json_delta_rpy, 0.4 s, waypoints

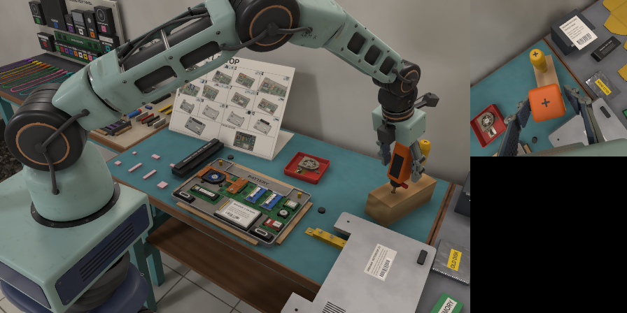R 582 -479 155, 33 -18 -93, -46 -89 1, 74. Base. Camera -277 -503 709, 72 41 -56, 49 -87 -2

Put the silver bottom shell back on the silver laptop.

{"arm": {"position": {"x": -64.9, "y": 34.8, "z": 1.3}, "rotation": {"roll": -0.7, "pitch": 0.8, "yaw": 5.5}}, "base": {"forward": 0.0, "left": -0.1, "turn_left": 0.0}}
